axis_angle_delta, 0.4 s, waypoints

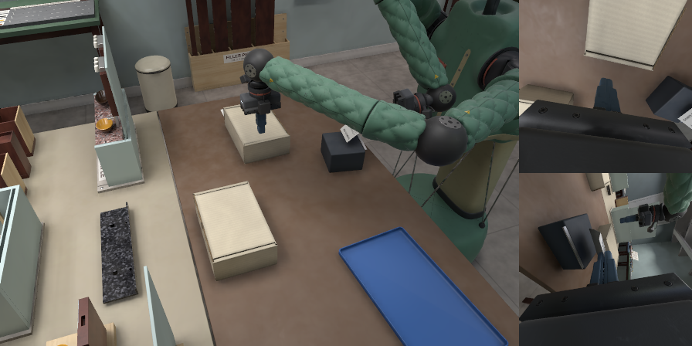R 544 182 151, 95 -16 -26, 25 -4 97, 0. L 892 123 146, 0 0 -100, -100 -4 0, 0. Base. Camera 1163 1108 845, -19 -73 -65, -96 28 -2

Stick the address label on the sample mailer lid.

right position: 10.8 -10.0 1.4; rotation: -0.02 0.03 1.00 6.2
left position: 0.1 0.0 -0.1; gripper: 0.0
base: 0.0 0.0 0.0
